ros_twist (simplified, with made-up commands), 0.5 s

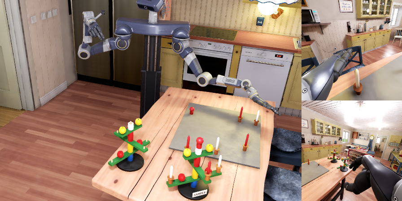R 339 -301 473, 35 58 -74, 91 0 42, 46, tips 15 16 125, 23 77 126, 6 78 126, -10 40 66, -21 39 59. L 515 744 81, 60 -5 -80, -42 -87 -26, 29, tips 56 -104 74, 27 -143 97, 4 -153 102, -18 -145 98, -40 -122 86. Base. Camera 2279 103 1063, -89 -4 -46, -6 100 4

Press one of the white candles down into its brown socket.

right_twist: {linear: {x: 0.000, y: 0.000, z: 0.000}, angular: {x: 0.00, y: 0.00, z: 0.00}}
right_gripper: {position: 0.046}
right_thumb: {thumb_x: 0.000, thumb_y: 0.000, thumb_z: 0.000}
right_index: {index_x: 0.000, index_y: 0.000, index_z: 0.000}
right_middle: {middle_x: 0.000, middle_y: 0.000, middle_z: 0.000}
right_ring: {ring_x: 0.000, ring_y: 0.000, ring_z: 0.000}
right_little: {little_x: 0.000, little_y: 0.000, little_z: 0.000}
left_twist: {linear: {x: 0.034, y: -0.005, z: -0.004}, angular: {x: 0.52, y: 0.37, z: -0.26}}
left_gripper: {position: 0.029}
left_thumb: {thumb_x: 0.000, thumb_y: 0.000, thumb_z: 0.000}
left_index: {index_x: 0.000, index_y: 0.000, index_z: 0.000}
left_middle: {middle_x: 0.000, middle_y: 0.000, middle_z: 0.000}
left_ring: {ring_x: 0.000, ring_y: 0.000, ring_z: 0.000}
left_little: {little_x: 0.000, little_y: 0.000, little_z: 0.000}
cmd_vel: {linear: {x: 0.000, y: 0.000}, angular: {z: 0.000}}
